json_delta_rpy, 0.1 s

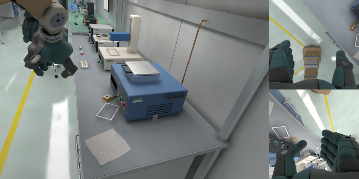R 449 -352 1092, 32 42 -85, -26 90 35, 52, tips 0 -41 180, 43 37 183, 14 37 183, -14 37 183, -43 37 183. L 644 -63 1102, 0 0 -100, 0 -100 0, 156, tips 0 97 180, 43 -93 183, 14 -93 183, -14 -93 183, -43 -93 183. Camera 39 -860 1388, 80 31 -52, 43 -90 11

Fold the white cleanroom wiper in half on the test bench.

{"right": {"position": {"x": 11.0, "y": -2.8, "z": 2.9}, "rotation": {"roll": 1.8, "pitch": -3.9, "yaw": -0.2}, "grip": 0.34}, "left": {"position": {"x": 0.0, "y": 0.1, "z": 0.0}}}
